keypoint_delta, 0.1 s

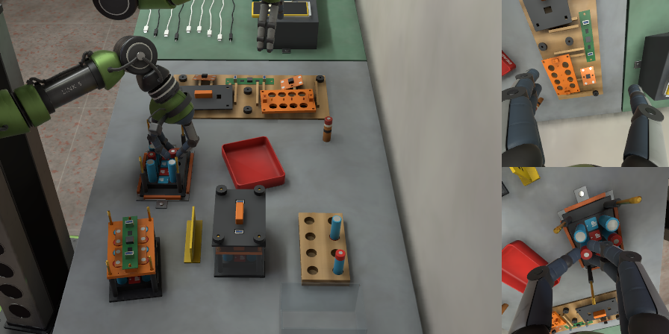R -168 918 1024, -5 100 -2, -96 -5 26, 7, tips 0 -14 145, 12 11 146, -12 10 146. L 50 830 1365, 0 100 0, 27 0 96, 126, tips 0 75 145, 12 -74 147, -12 -74 147. Base. Camera 1004, 0 69 73, 100 0 0

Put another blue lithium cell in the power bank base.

R500504499493500502507500498t500512495i500491497m500490496 L500500500 B500500500
